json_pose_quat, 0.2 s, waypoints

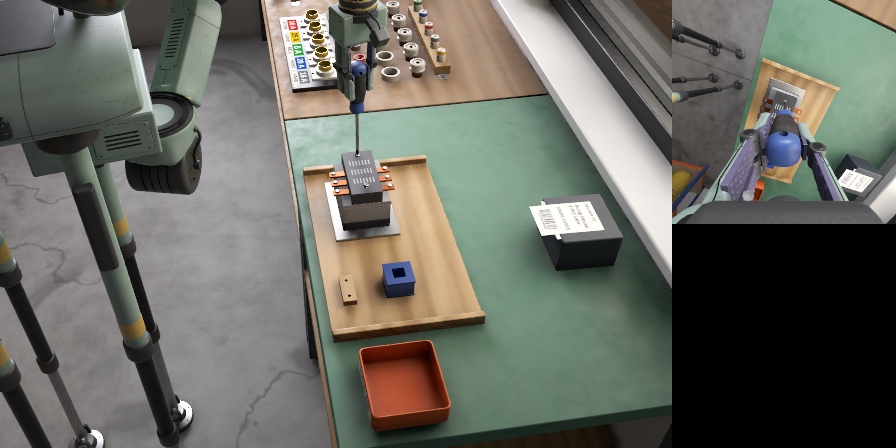R 580 -17 272, 0 0 -100, 98 19 0, 31. Base. Camera 219 -1094 1012, 20 69 -69, 96 -30 -1
{"arm": {"position": [0.580, -0.017, 0.272], "rotation": [0.001, -0.637, -0.771, -0.001], "gripper": 0.031}, "base": [0.000, 0.000, 0.000]}

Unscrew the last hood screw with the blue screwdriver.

{"arm": {"position": [0.582, -0.018, 0.268], "rotation": [0.001, -0.406, -0.914, -0.001], "gripper": 0.022}}
